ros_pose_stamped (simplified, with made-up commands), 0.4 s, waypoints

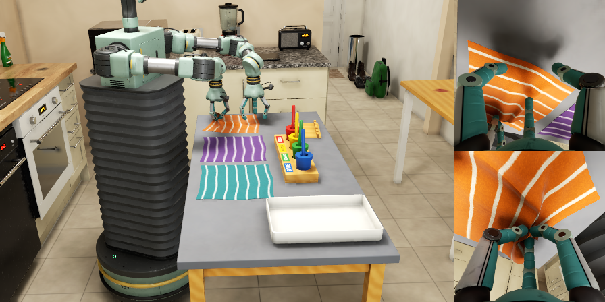R 333 161 22, 0 0 -100, -93 -38 0, 3, tips 0 -11 143, 7 4 142, -7 4 142. L 503 201 41, 4 0 -100, 98 -21 4, 84, tips 0 50 146, 43 -25 146, -44 -26 146. Base. Camera 1113 -1667 739, -34 85 -41, 93 36 -3
right_pose: {position: {x: 0.3334, y: 0.1611, z: 0.0223}, orientation: {x: -0.830, y: 0.557, z: 0.000, w: 0.002}}
right_gripper: {position: 0.0025}
right_thumb: {thumb_x: 0.0000, thumb_y: -0.0112, thumb_z: 0.1433}
right_index: {index_x: 0.0068, index_y: 0.0043, index_z: 0.1416}
right_middle: {middle_x: -0.0074, middle_y: 0.0042, middle_z: 0.1416}
left_pose: {position: {x: 0.5033, y: 0.2014, z: 0.0407}, orientation: {x: 0.778, y: 0.627, z: 0.016, w: 0.010}}
left_gripper: {position: 0.0837}
left_thumb: {thumb_x: 0.0000, thumb_y: 0.0498, thumb_z: 0.1462}
left_index: {index_x: 0.0426, index_y: -0.0247, index_z: 0.1464}
left_middle: {middle_x: -0.0436, middle_y: -0.0256, middle_z: 0.1464}
base: {forward: 0.0000, left: 0.0000, turn_left: 0.000}

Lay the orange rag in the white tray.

right_pose: {position: {x: 0.3337, y: 0.1609, z: 0.0273}, orientation: {x: -0.830, y: 0.557, z: 0.000, w: 0.002}}
right_gripper: {position: 0.0209}
right_thumb: {thumb_x: 0.0000, thumb_y: 0.0115, thumb_z: 0.1283}
right_index: {index_x: -0.0191, index_y: -0.0108, index_z: 0.1187}
right_middle: {middle_x: 0.0195, middle_y: -0.0109, middle_z: 0.1186}
left_pose: {position: {x: 0.4938, y: 0.1972, z: 0.0373}, orientation: {x: 0.875, y: 0.484, z: -0.001, w: -0.002}}
left_gripper: {position: 0.0840}
left_thumb: {thumb_x: 0.0000, thumb_y: 0.0500, thumb_z: 0.1462}
left_index: {index_x: 0.0430, index_y: -0.0248, index_z: 0.1464}
left_middle: {middle_x: -0.0440, middle_y: -0.0255, middle_z: 0.1465}
base: {forward: -0.0001, left: 0.0002, turn_left: 0.000}
